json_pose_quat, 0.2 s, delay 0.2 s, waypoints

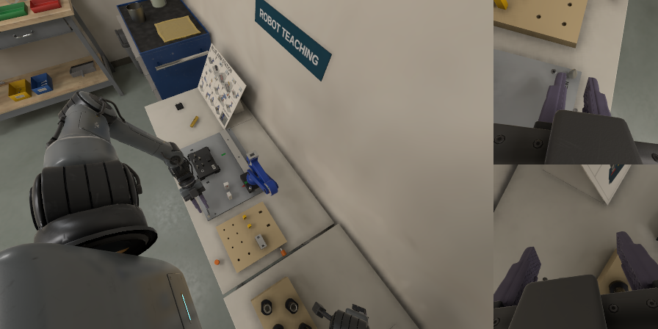R 395 -228 974, 33 -38 -86, -77 -64 0, 94. L 143 375 827, 6 -70 -71, -100 -9 1, 24. Base. Head 61 61. Camera 191 57 1692, 23 42 -88, 88 -48 0
{"right": {"position": [0.395, -0.228, 0.974], "rotation": [0.108, 0.874, -0.409, 0.237], "gripper": 0.094}, "left": {"position": [0.143, 0.375, 0.827], "rotation": [0.260, 0.684, -0.621, 0.282], "gripper": 0.024}, "base": [0.000, 0.000, 0.000], "head": [1.069, 1.070]}

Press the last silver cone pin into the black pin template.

{"left": {"position": [0.146, 0.363, 0.816], "rotation": [0.256, 0.685, -0.620, 0.284]}, "head": [1.067, 1.070]}
